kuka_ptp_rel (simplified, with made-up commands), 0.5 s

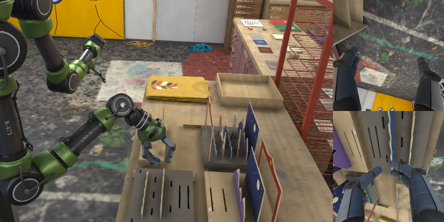R joints -31 -6 123 -36 -73 -141, 484 -82 153, 28 -6 -96, -94 19 -28, 18, tips 0 -24 145, 12 11 146, -12 11 146. L joints 66 18 88 -37 -108 -70, 231 719 89, 10 23 -97, -99 -3 -11, 126, tips 0 75 145, 12 -74 147, -12 -74 147. Torso joints 699. Camera 325 -986 845, 16 86 -48, 99 -17 4

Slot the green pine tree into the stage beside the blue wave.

R: PTP_REL {A1 -9.64, A2 14.62, A3 -14.11, A4 -2.87, A5 -8.56, A6 6.10}
R: GRIP(17.9)
L: PTP_REL {A1 0.05, A2 -0.13, A3 0.29, A4 0.00, A5 -0.06, A6 -0.10}
